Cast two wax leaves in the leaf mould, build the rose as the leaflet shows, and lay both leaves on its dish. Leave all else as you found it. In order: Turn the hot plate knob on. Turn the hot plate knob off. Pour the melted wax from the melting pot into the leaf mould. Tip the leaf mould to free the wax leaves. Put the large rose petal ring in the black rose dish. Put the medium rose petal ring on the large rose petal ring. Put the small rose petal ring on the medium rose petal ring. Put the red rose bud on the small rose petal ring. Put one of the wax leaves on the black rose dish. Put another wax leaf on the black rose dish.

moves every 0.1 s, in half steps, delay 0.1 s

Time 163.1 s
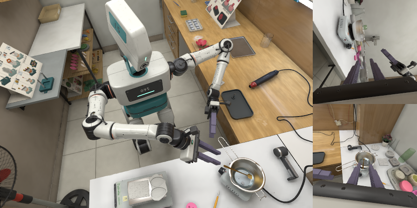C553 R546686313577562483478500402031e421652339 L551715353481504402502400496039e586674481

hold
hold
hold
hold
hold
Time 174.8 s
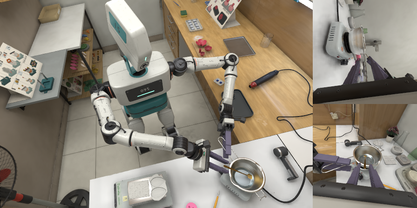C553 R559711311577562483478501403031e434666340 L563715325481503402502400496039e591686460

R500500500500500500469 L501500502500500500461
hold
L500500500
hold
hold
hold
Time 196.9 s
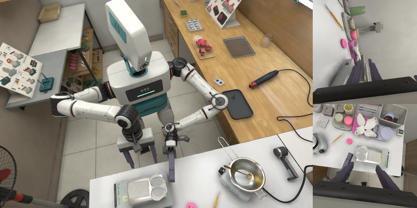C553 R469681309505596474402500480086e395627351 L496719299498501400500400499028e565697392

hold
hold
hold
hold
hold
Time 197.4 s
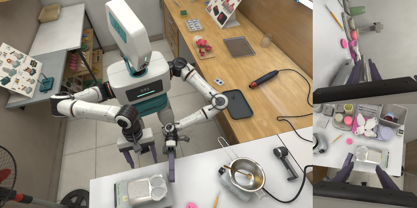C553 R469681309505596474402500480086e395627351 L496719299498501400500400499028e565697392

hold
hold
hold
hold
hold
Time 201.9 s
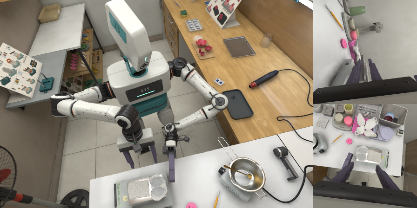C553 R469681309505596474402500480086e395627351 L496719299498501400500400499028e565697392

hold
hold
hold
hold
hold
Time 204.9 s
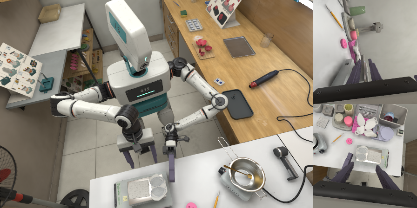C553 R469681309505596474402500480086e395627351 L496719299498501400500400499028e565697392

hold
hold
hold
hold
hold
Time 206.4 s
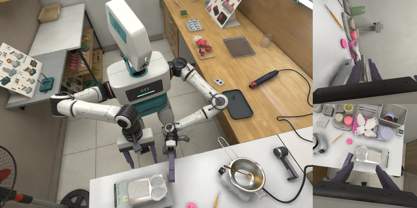C553 R469681309505596474402500480086e395627351 L496719299498501400500400499028e565697392

hold
hold
hold
hold
hold
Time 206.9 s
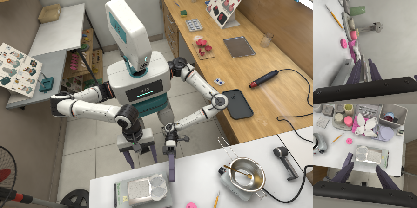C553 R469681309505596474402500480086e395627351 L496719299498501400500400499028e565697392

hold
hold
hold
hold
hold
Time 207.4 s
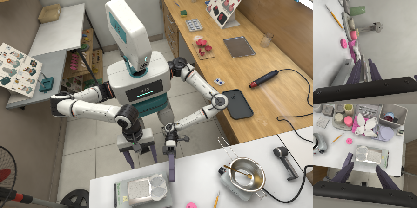C553 R469681309505596474402500480086e395627351 L496719299498501400500400499028e565697392

hold
hold
hold
hold
hold
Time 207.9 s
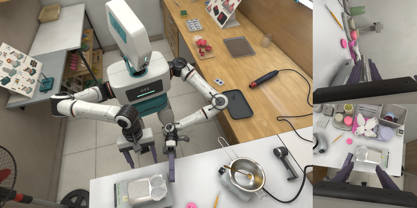C553 R469681309505596474402500480086e395627351 L496719299498501400500400499028e565697392

hold
hold
hold
hold
hold
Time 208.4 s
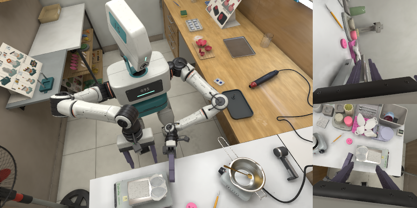C553 R469681309505596474402500480086e395627351 L496719299498501400500400499028e565697392

hold
hold
hold
hold
hold
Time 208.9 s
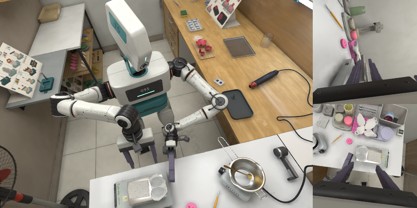C553 R469681309505596474402500480086e395627351 L496719299498501400500400499028e565697392

hold
hold
hold
hold
hold
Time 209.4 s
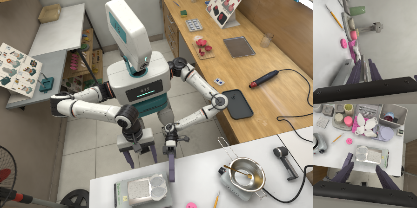C553 R469681309505596474402500480086e395627351 L496719299498501400500400499028e565697392

hold
hold
hold
hold
hold
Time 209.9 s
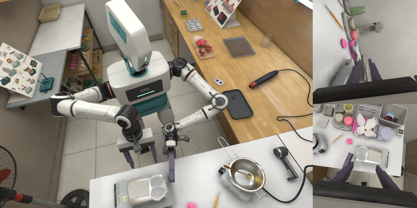C553 R469681309505596474402500480086e395627351 L496719299498501400500400499028e565697392

hold
hold
hold
hold
hold
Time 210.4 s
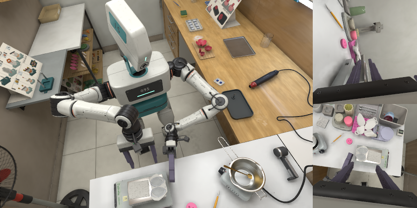C553 R469681309505596474402500480086e395627351 L496719299498501400500400499028e565697392

hold
hold
hold
hold
hold
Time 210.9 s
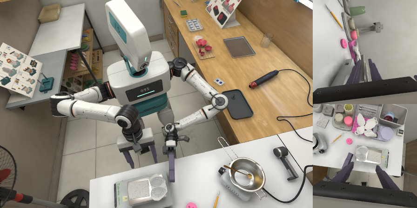C553 R469681309505596474402500480086e395627351 L496719299498501400500400499028e565697392

hold
hold
hold
hold
hold
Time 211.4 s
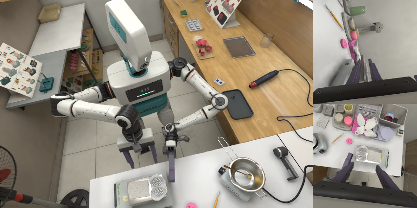C553 R469681309505596474402500480086e395627351 L496719299498501400500400499028e565697392

hold
hold
hold
hold
hold
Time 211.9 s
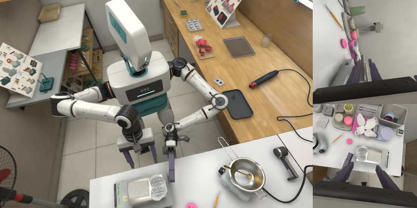C553 R469681309505596474402500480086e395627351 L496719299498501400500400499028e565697392

hold
hold
hold
hold
hold
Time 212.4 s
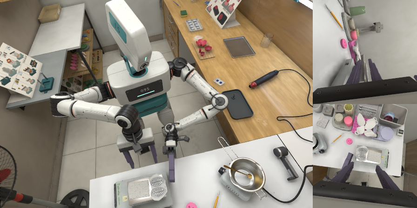C553 R469681309505596474402500480086e395627351 L496719299498501400500400499028e565697392

hold
hold
hold
hold
hold
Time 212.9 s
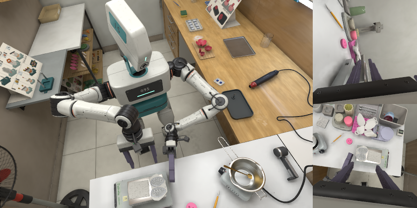C553 R469681309505596474402500480086e395627351 L496719299498501400500400499028e565697392

hold
hold
hold
hold
hold
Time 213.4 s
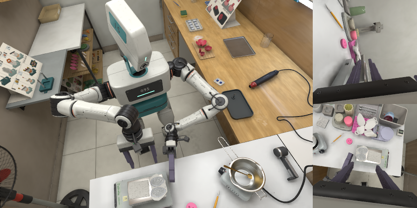C553 R469681309505596474402500480086e395627351 L496719299498501400500400499028e565697392

hold
hold
hold
hold
hold
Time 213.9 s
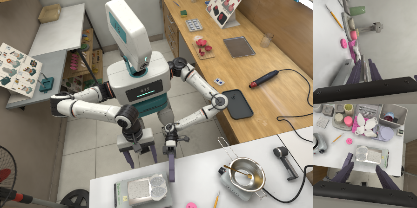C553 R469681309505596474402500480086e395627351 L496719299498501400500400499028e565697392

hold
hold
hold
hold
hold
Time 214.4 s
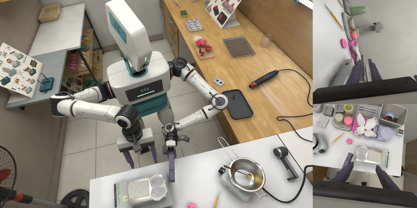C553 R469681309505596474402500480086e395627351 L496719299498501400500400499028e565697392

hold
hold
hold
hold
hold
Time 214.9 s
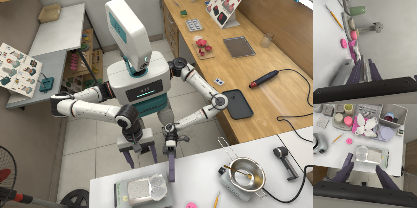C553 R469681309505596474402500480086e395627351 L496719299498501400500400499028e565697392

hold
hold
hold
hold
hold
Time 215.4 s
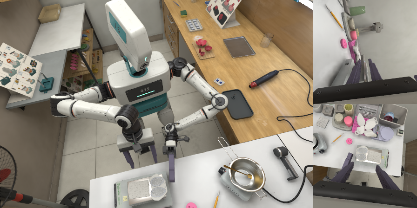C553 R469681309505596474402500480086e395627351 L496719299498501400500400499028e565697392

hold
hold
hold
hold
hold
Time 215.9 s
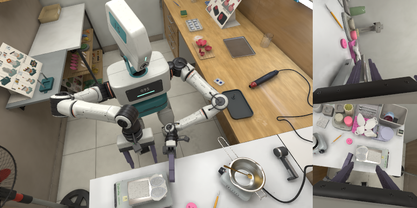C553 R469681309505596474402500480086e395627351 L496719299498501400500400499028e565697392

hold
hold
hold
hold
hold
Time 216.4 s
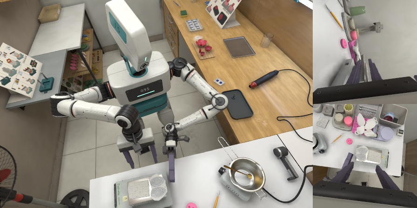C553 R469681309505596474402500480086e395627351 L496719299498501400500400499028e565697392

hold
hold
hold
hold
hold
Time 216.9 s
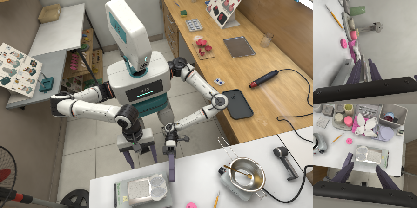C553 R469681309505596474402500480086e395627351 L496719299498501400500400499028e565697392

hold
hold
hold
hold
hold
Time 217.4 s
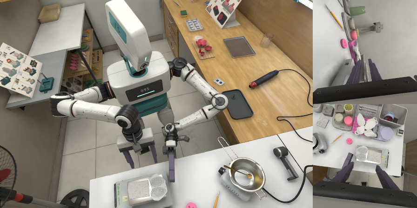C553 R469681309505596474402500480086e395627351 L496719299498501400500400499028e565697392

hold
hold
hold
hold
hold
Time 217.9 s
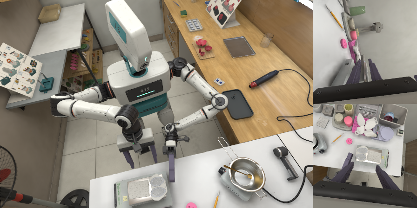C553 R469681309505596474402500480086e395627351 L496719299498501400500400499028e565697392

hold
hold
hold
hold
hold
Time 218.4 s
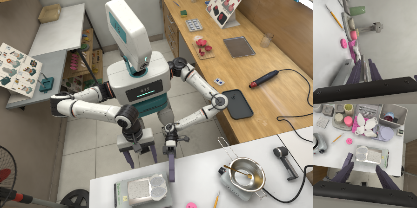C553 R469681309505596474402500480086e395627351 L496719299498501400500400499028e565697392

hold
hold
hold
hold
hold
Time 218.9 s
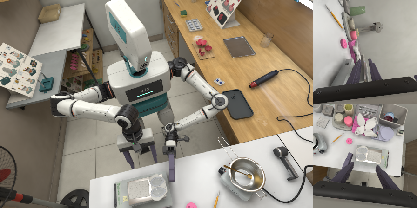C553 R469681309505596474402500480086e395627351 L496719299498501400500400499028e565697392

hold
hold
hold
hold
hold
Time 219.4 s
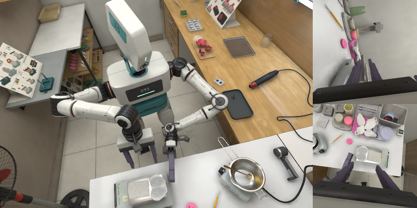C553 R469681309505596474402500480086e395627351 L496719299498501400500400499028e565697392

hold
hold
hold
hold
hold
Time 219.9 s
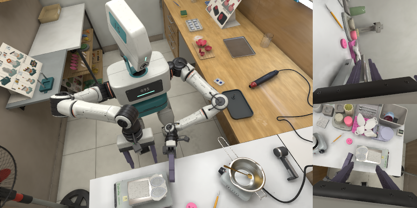C553 R469681309505596474402500480086e395627351 L496719299498501400500400499028e565697392

hold
hold
hold
hold
hold
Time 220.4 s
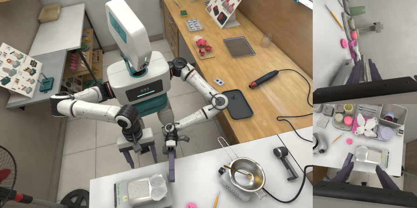C553 R469681309505596474402500480086e395627351 L496719299498501400500400499028e565697392

hold
hold
hold
hold
hold
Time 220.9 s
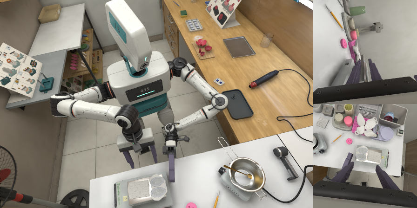C553 R469681309505596474402500480086e395627351 L496719299498501400500400499028e565697392

hold
hold
hold
hold
hold
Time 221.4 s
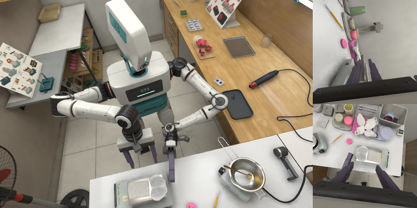C553 R469681309505596474402500480086e395627351 L496719299498501400500400499028e565697392

hold
hold
hold
hold
hold
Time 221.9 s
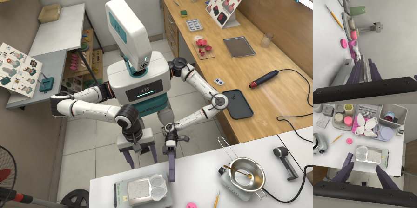C553 R469681309505596474402500480086e395627351 L496719299498501400500400499028e565697392

hold
hold
hold
hold
hold
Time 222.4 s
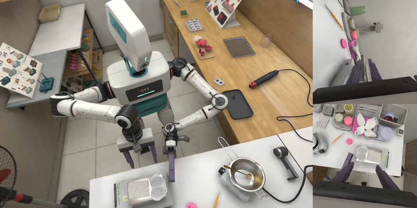C553 R469681309505596474402500480086e395627351 L496719299498501400500400499028e565697392

hold
hold
hold
hold
hold
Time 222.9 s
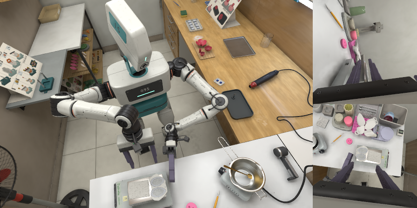C553 R469681309505596474402500480086e395627351 L496719299498501400500400499028e565697392

hold
hold
hold
hold
hold
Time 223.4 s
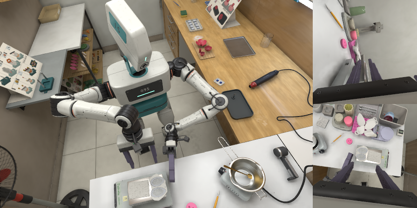C553 R469681309505596474402500480086e395627351 L496719299498501400500400499028e565697392

hold
hold
hold
hold
hold
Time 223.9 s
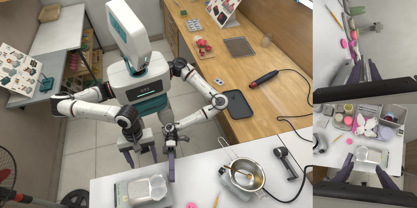C553 R469681309505596474402500480086e395627351 L496719299498501400500400499028e565697392

hold
hold
hold
hold
hold
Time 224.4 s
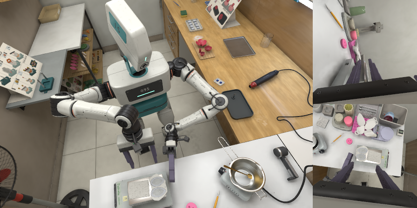C553 R469681309505596474402500480086e395627351 L496719299498501400500400499028e565697392

hold
hold
hold
hold
hold
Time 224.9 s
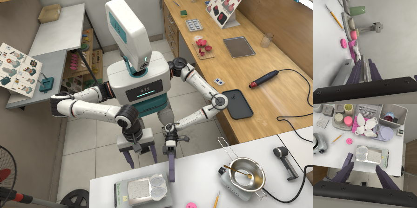C553 R469681309505596474402500480086e395627351 L496719299498501400500400499028e565697392

hold
hold
hold
hold
hold
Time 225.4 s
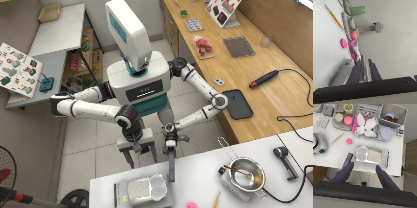C553 R469681309505596474402500480086e395627351 L496719299498501400500400499028e565697392

hold
hold
hold
hold
hold
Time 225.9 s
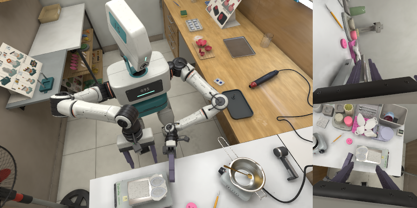C553 R469681309505596474402500480086e395627351 L496719299498501400500400499028e565697392

hold
hold
hold
hold
hold
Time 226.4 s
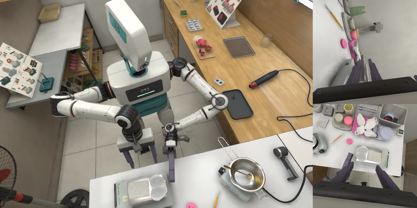C553 R469681309505596474402500480086e395627351 L496719299498501400500400499028e565697392

hold
hold
hold
hold
hold
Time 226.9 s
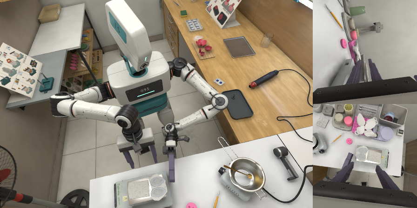C553 R469681309505596474402500480086e395627351 L496719299498501400500400499028e565697392

hold
hold
hold
hold
hold
